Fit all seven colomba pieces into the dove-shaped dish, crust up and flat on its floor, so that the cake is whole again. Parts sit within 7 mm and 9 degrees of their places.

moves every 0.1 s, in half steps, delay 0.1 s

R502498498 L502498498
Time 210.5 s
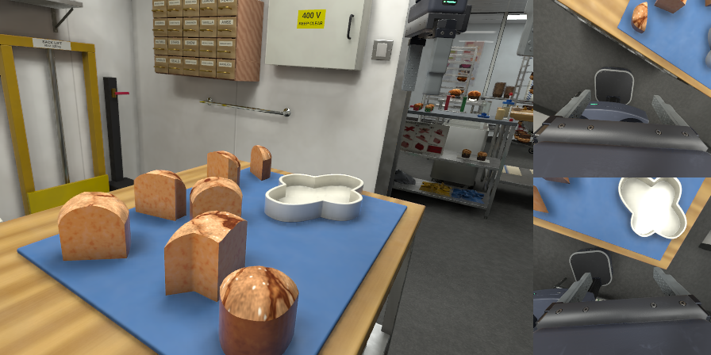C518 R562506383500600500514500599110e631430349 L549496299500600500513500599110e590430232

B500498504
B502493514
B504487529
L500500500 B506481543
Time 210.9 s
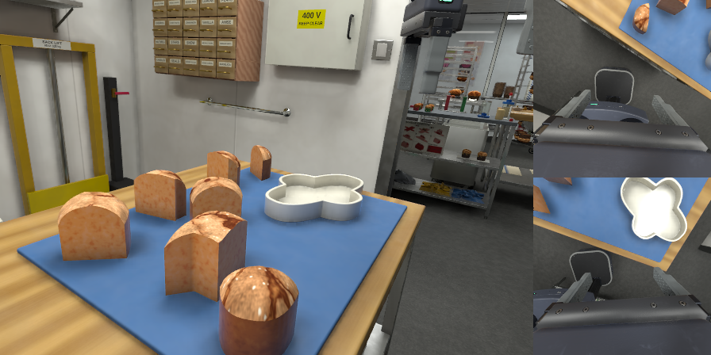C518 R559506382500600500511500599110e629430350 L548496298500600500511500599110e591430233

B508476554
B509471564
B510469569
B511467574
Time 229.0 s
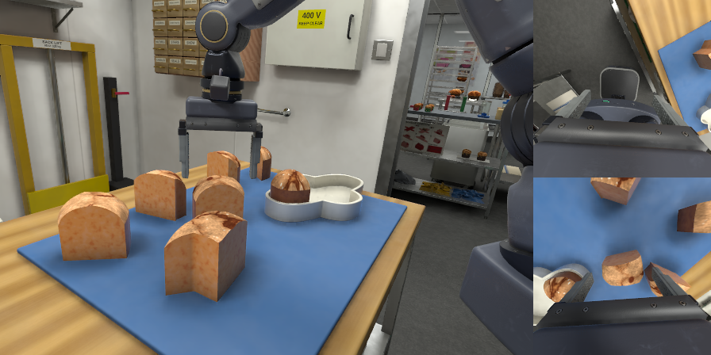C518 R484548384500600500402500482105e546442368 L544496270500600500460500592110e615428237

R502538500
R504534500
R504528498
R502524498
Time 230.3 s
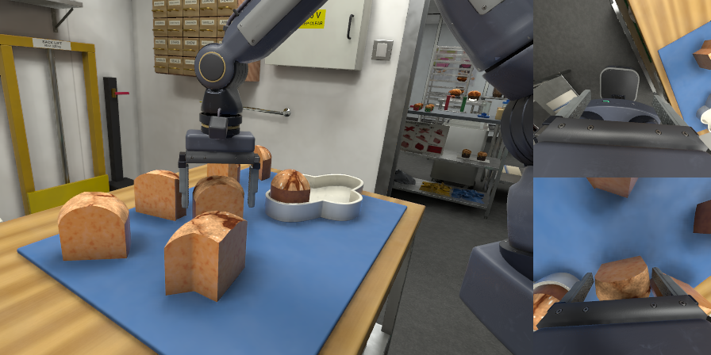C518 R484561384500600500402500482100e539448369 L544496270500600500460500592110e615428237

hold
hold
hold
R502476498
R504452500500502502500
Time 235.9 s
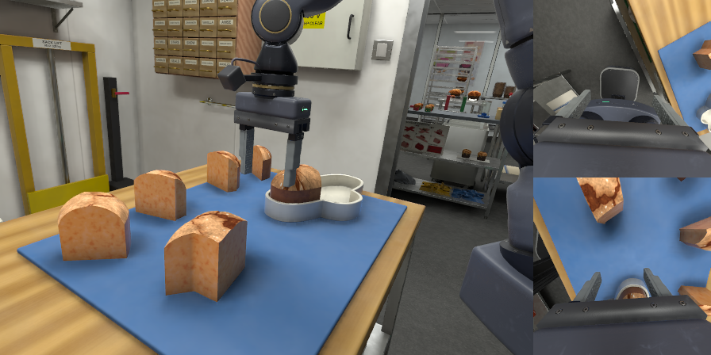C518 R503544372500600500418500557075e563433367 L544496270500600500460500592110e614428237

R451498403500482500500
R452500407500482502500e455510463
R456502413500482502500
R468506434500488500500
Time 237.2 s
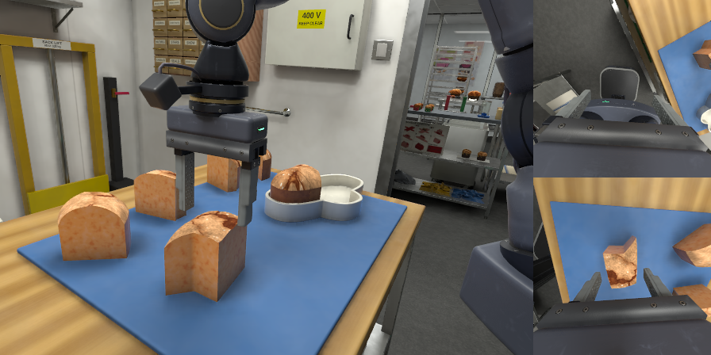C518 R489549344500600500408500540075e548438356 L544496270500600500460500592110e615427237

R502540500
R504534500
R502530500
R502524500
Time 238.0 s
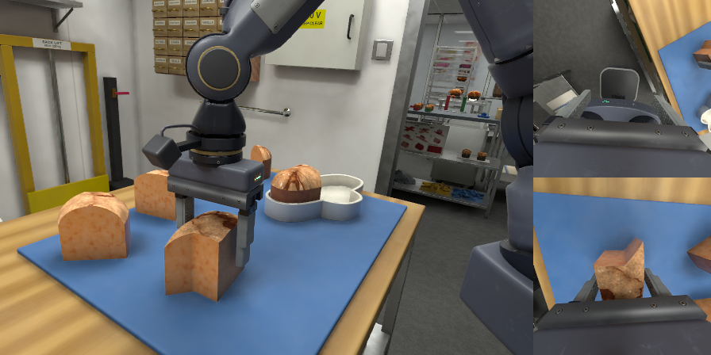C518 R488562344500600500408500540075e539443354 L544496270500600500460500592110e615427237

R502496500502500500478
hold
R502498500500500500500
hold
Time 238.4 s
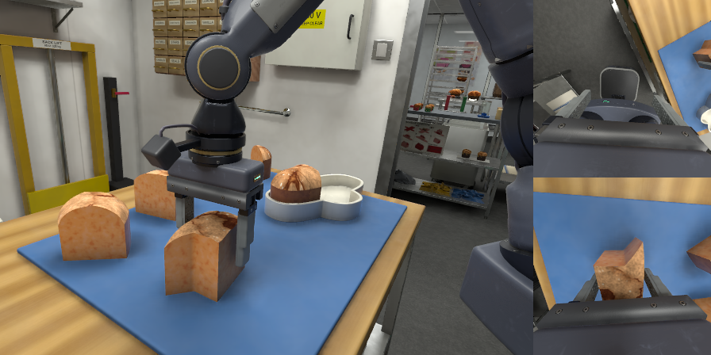C518 R488561344500600500408500540075e539443353 L544496270500600500460500592110e615427237

hold
hold
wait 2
R502498500500500500496
hold
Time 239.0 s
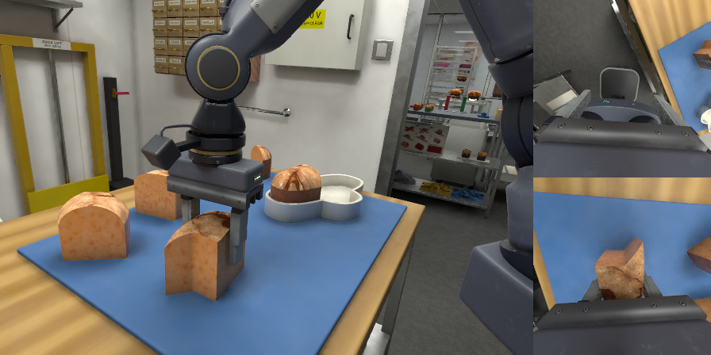C518 R488561344500600500408500540055e539443353 L544496270500600500460500592110e615427237

hold
R504476502500502500500
R508452505500510500500
R517438521500536502500
R527436538500560500500
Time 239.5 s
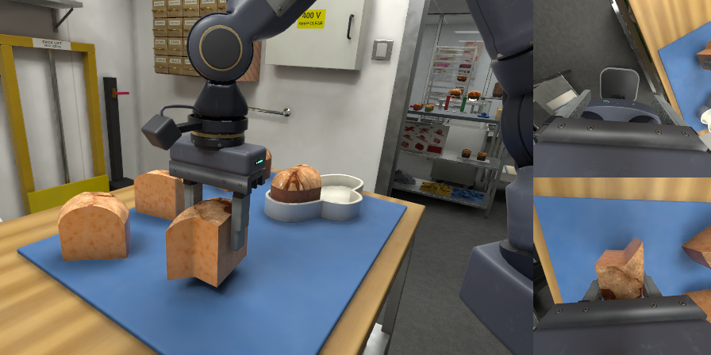C518 R489557345500600500410500543055e542441354 L544496270500600500460500592110e615427237

R533448548500572500500
R534460552500576500500
R533468550500576500500
R533470550500576500500
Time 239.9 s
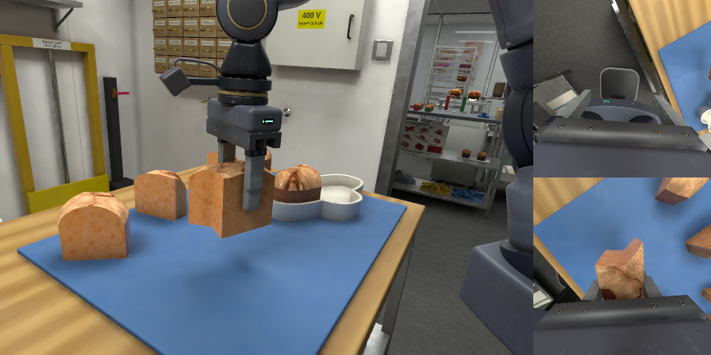C518 R496545356499600500447500585055e554435358 L544496270500600500460500592110e615427237

R535474550500578500500
R535478550500576500500
R533478550500576500500
R534480552500576498500
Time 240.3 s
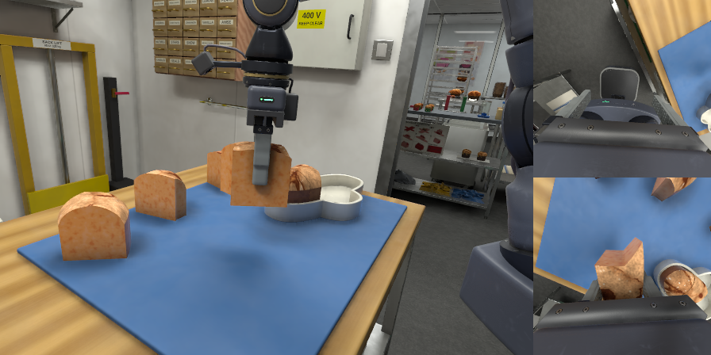C518 R502540366499600500495500600055e563432362 L544496270500600500460500592110e615427237

R533482550500576500500
R533482550500576500500
R533482548500574500500
R533482550500576500500
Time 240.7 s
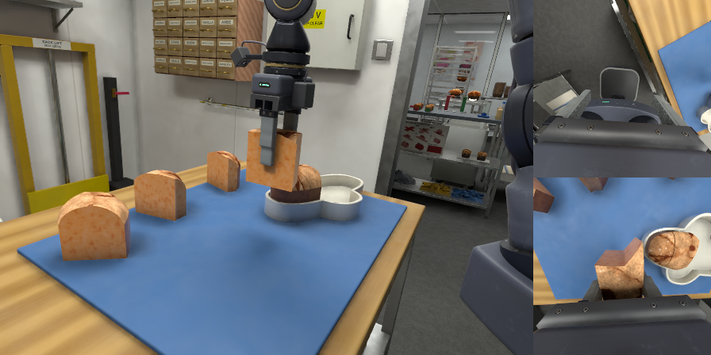C518 R509536378500600500556500583055e570430365 L544496270500600500460500592110e615427237

R535482550500576500500
R535482550500576500500
R533484550500576500500
R533484550500576500500
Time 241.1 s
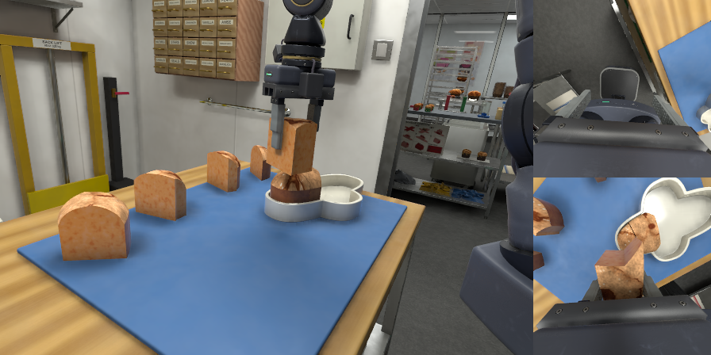C518 R516533389499600500592501539055e577430368 L544496270500600500460500592110e614427237

R534484552500576500500
R533486550500576500500
R535488550500576500500
R533490550500576500500
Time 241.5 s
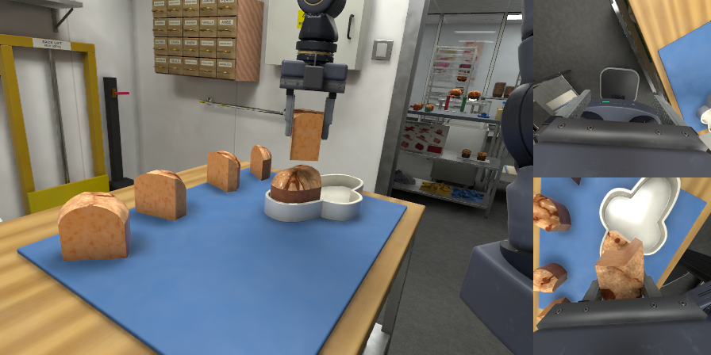C518 R522530399499600500599501489055e582430370 L544496270500600500460500592110e614427237

R533492550500576500500
R533498550502576498500
R531504546502572500500
R531512542500566500500
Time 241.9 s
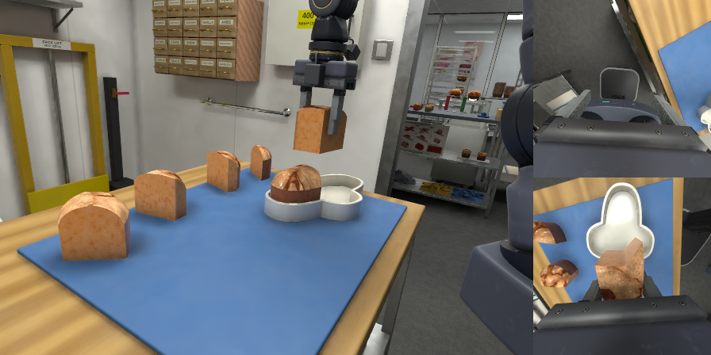C518 R530530412500600500573500431055e582430370 L544496270500600500460500592110e615427237

R524520530500546500500
R515524519502528500500
R507516508502514500500
hold
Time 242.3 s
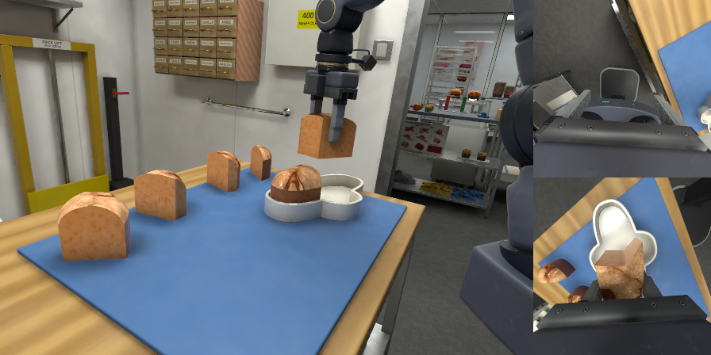C518 R533534418500600501548500412055e576430369 L544496270500600500460500592110e615427237

hold
hold
R502506500
R504516500
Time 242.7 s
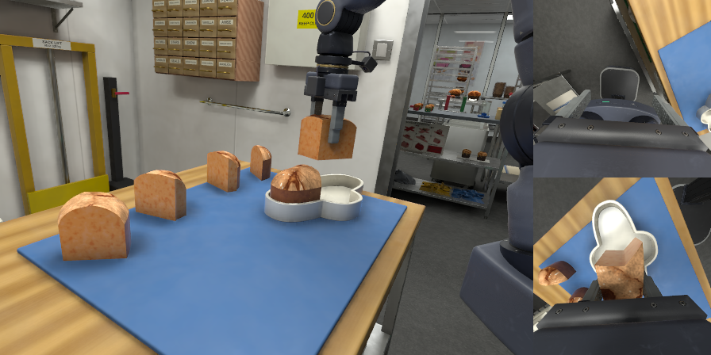C518 R533535418500600501547501412055e575431369 L544496270500600500460500592110e615427237

R504522498
R502528498
R502534498e454512495
R502540500e450516497
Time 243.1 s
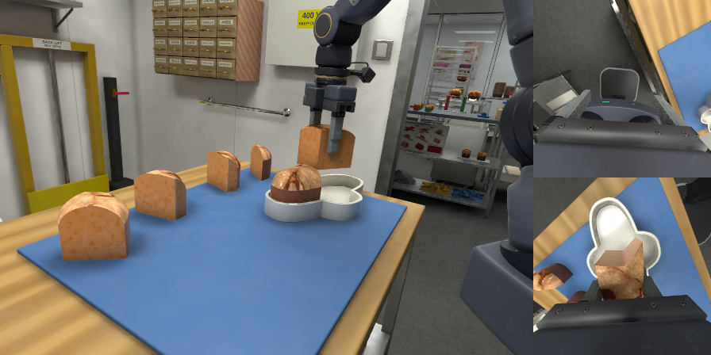C518 R533541418500600500547500412055e569432368 L544496270500600500460500592110e615427237

R502542498500500500500
R502542498
R500540498
R500538498
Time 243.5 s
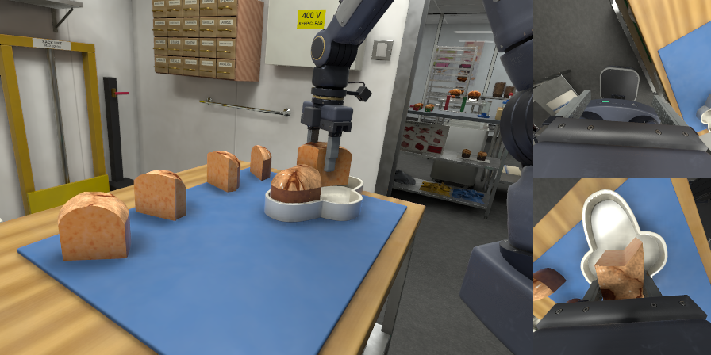C518 R533551418500600500547500412055e559436368 L544496270500600500460500592110e615427237

R500532496
R502524494500498500500
R502518496
R502516498500500500516
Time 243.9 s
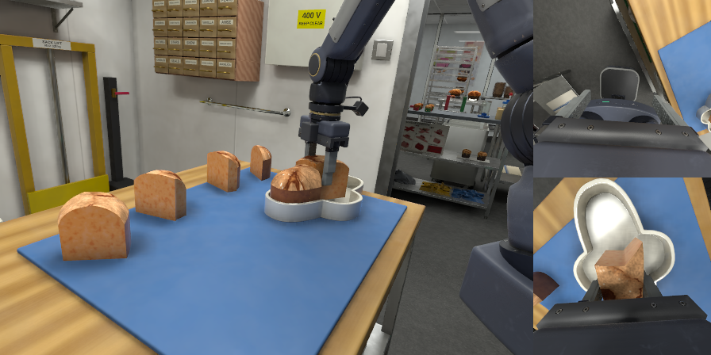C518 R533557418500600500547500412055e553439370 L544496270500600500460500592110e615427237

hold
hold
hold
hold
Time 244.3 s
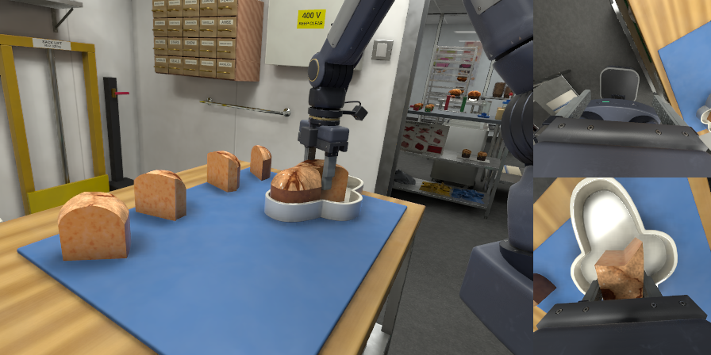C518 R533559417500600500547500412060e551440371 L544496270500600500460500592110e615427237

hold
hold
hold
R502478500
R502454500500500502536
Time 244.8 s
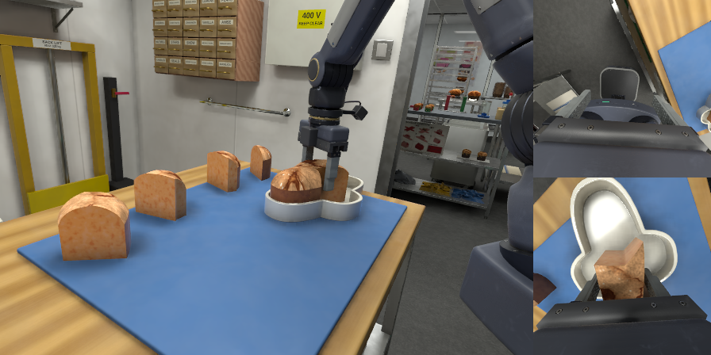C518 R533559417501600500547500412071e551440371 L544496270500600500460500592110e615427237

R500430500500498502500
R492418503500496500500
R463432514500490500500
R432460529500484500500
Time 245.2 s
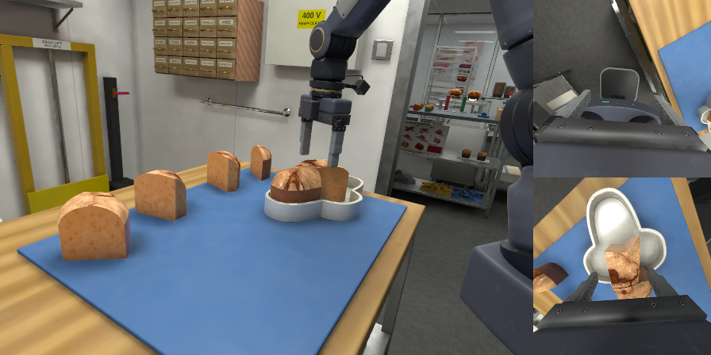C518 R531544418500600500549500413095e561434368 L544496270500600500460500592110e615427237

R412482536500480500500
R408494538500476500500
R410500536500476500500
R410504536500478500500
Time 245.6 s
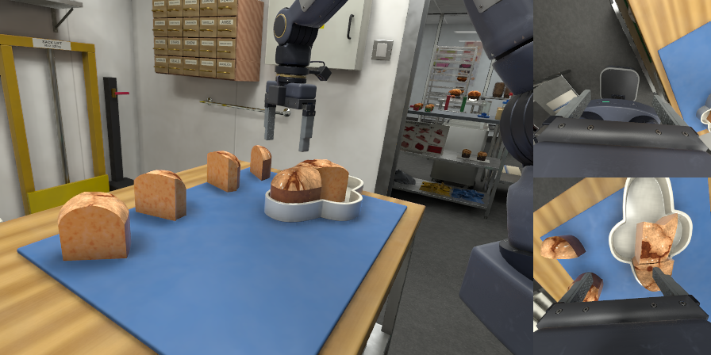C518 R512541426500600500563500422107e550440369 L544496270500600500460500592110e615427237

R412506538500478502500
R410506538500476502500
R418508533500478502500
R424512531502482502500
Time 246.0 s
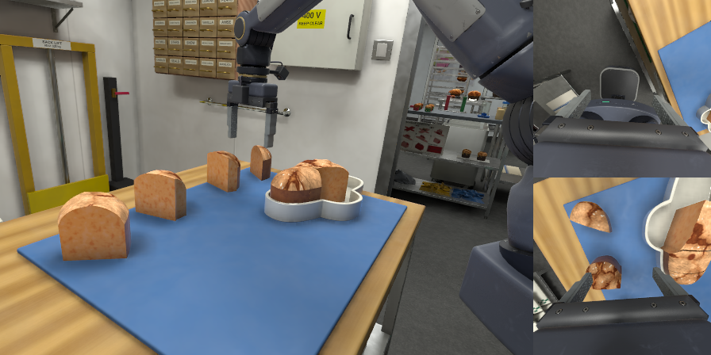C518 R494542433500600499573499432107e536453374 L544496270500600500460500592110e615427237

R445514524502486502500
R467512514500490502500
R484506507
hold
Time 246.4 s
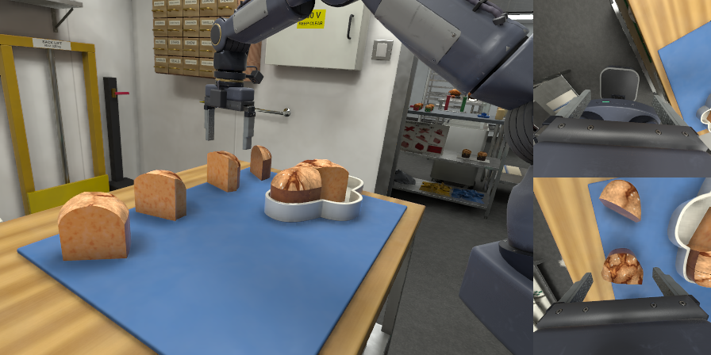C518 R482545438500600500581500441107e529465379 L544496270500600500460500592110e615427237

hold
hold
R504518500
R504540500
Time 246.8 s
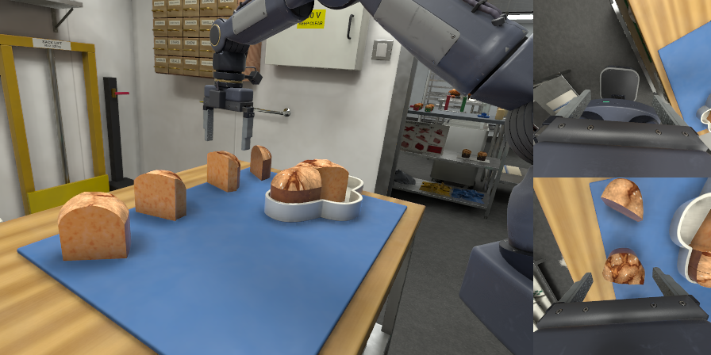C518 R481546439499600500581500441107e529466380 L544496270500600500460500592110e615427237

R504546498
R502538500
R504530500
R504528500
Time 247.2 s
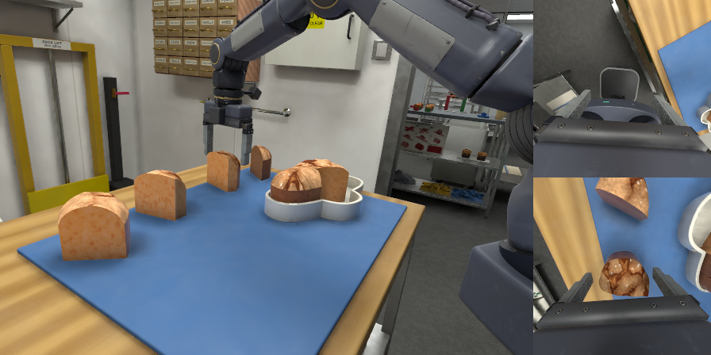C518 R481556439500600500581500441107e527469381 L544496270500600500460500592110e615427237

R502524500
R502520498
R502512498
hold
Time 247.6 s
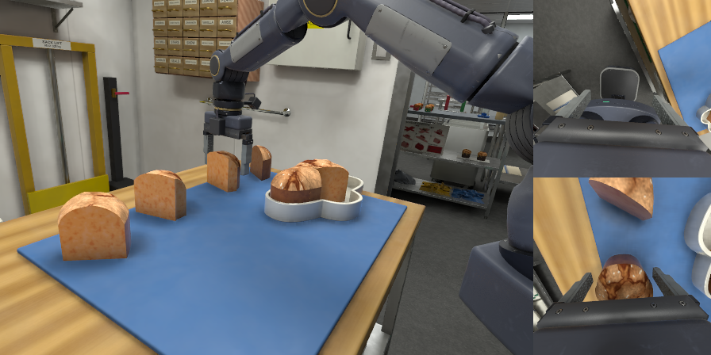C518 R481561439500600500581500441107e526472381 L544496270500600500460500592110e615427237

hold
R502496498502502500477
hold
R502496498500500500500
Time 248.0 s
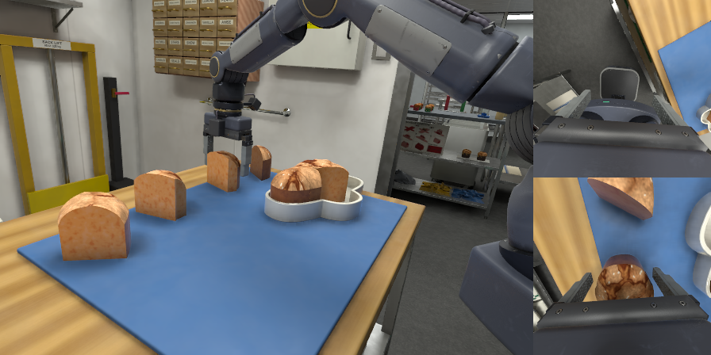C518 R481561438500600500580500440107e525472381 L544496270500600500460500592110e615427237

R504498500
hold
hold
hold
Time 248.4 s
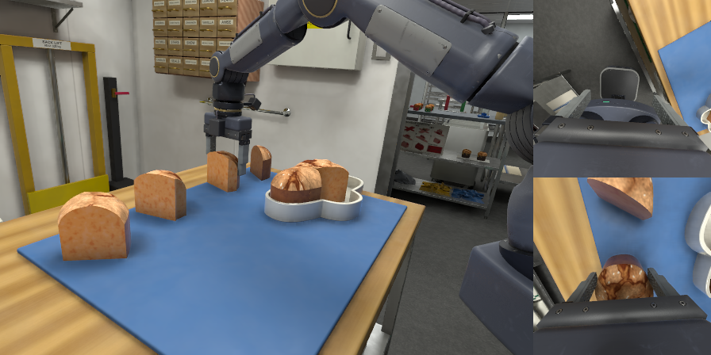C518 R481561439500600500580500440089e525472381 L544496270500600500460500592110e615427237

hold
hold
R502498500500500500497
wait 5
R506476498500498500500
R512456497500492500500
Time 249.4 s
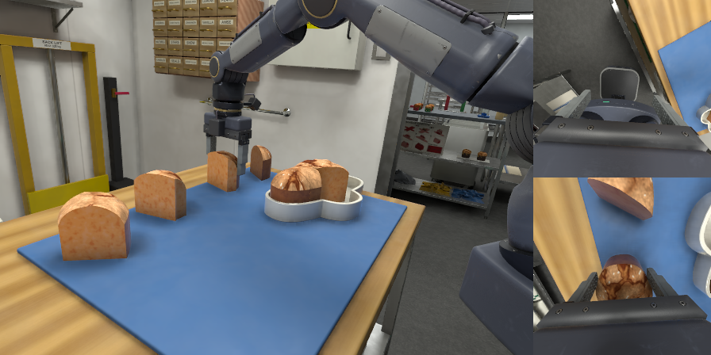C518 R481561439500600500580500440087e525472381 L544496270500600500460500592110e615427237

R534440492500470500500
R559434488500448500500
R571438485500438500500
R575446483500434500500
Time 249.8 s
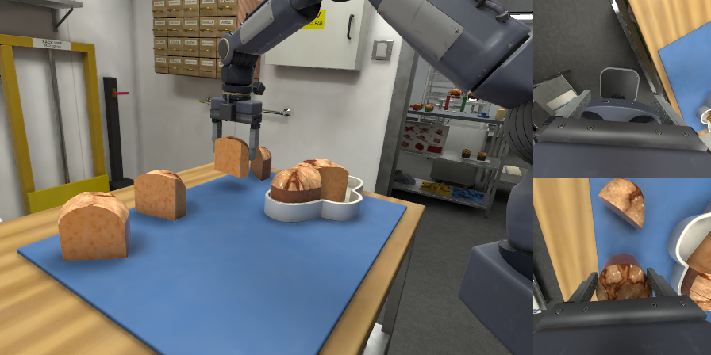C518 R488550437500600500591500459087e532461379 L544496270500600500460500592110e615427237

R577452483500430500500
R577456483500430500500
R579458483500428500500
R577462485500430500500
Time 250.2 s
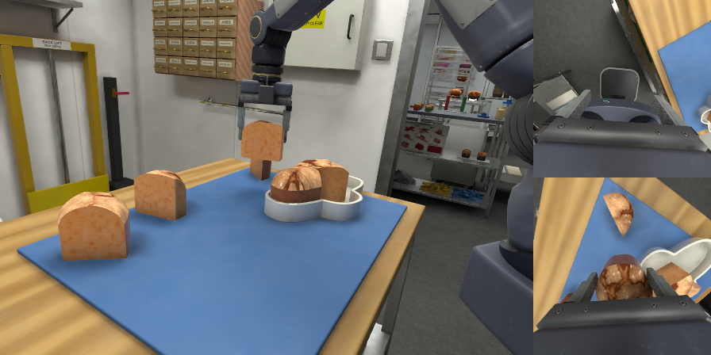C518 R504540434499600500599501510087e546446377 L544496270500600500460500592110e615427237

R575468485500432498500
R567476486500440498500
R549490489500454500500
R534504492500472500500
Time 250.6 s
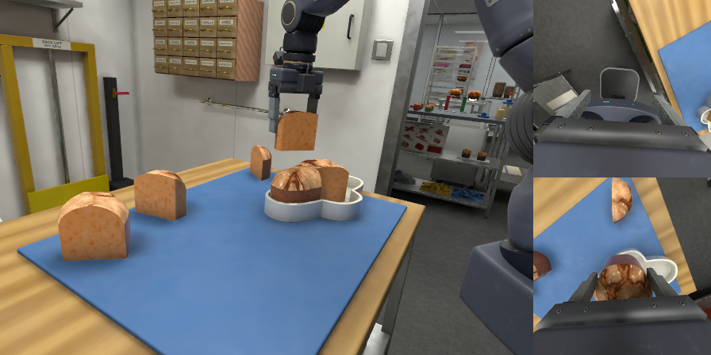C518 R518534431499600500585500552087e560437375 L544496270500600500460500592110e615427237

R518506495498486498500
hold
R502498500500500500500
hold
